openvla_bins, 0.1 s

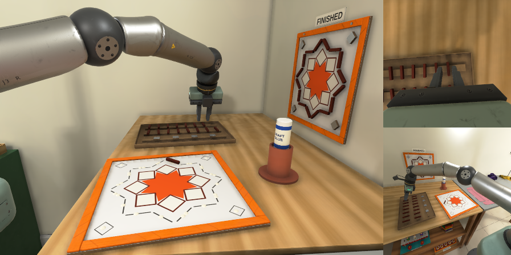R 44 -39 818, -5 76 64, 99 -4 13, 24. Base. Camera 1024, -1 -96 -29

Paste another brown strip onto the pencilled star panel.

128 128 129 129 127 128 55 128 128 128
